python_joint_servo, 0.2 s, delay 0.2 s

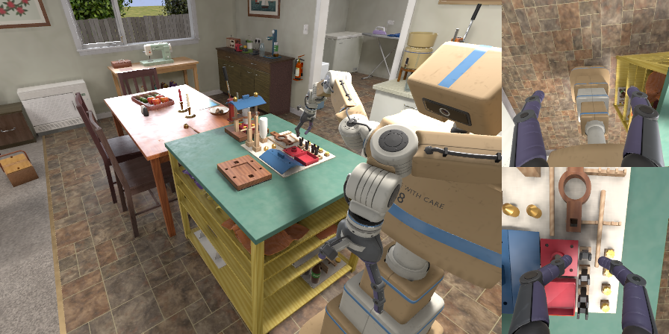R joints 54 129 -140 58 0 42 -121, -217 -798 103, 1 -26 -97, -100 -1 0, 40, tips 0 -29 146, 0 28 146. L joints 135 -12 -121 68 -70 54 -103, 407 41 264, 0 0 -100, 0 -100 0, 126, tips 0 75 146, 0 -74 147. Torso joints 483. Base. Camera 764 242 768, -44 -72 -53, -85 53 -2
right.servo_j([0.936, 2.247, -2.448, 1.011, 0.000, 0.731, -2.106])
right.gripper.move(0.040)
right.move_thumb(0.000, -0.029, 0.146)
right.move_index(0.000, 0.028, 0.146)
left.servo_j([2.351, -0.205, -2.111, 1.180, -1.221, 0.943, -1.796])
left.gripper.move(0.126)
left.move_thumb(0.000, 0.075, 0.146)
left.move_index(0.000, -0.074, 0.147)
torso.move(0.483)
base.move(0.000, 0.000, 0.000)

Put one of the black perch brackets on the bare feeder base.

right.servo_j([1.001, 2.239, -2.428, 1.002, -0.113, 0.694, -2.138])
right.gripper.move(0.031)
right.move_thumb(0.000, -0.024, 0.146)
right.move_index(0.000, 0.024, 0.146)
left.servo_j([2.353, -0.206, -2.111, 1.179, -1.222, 0.945, -1.797])
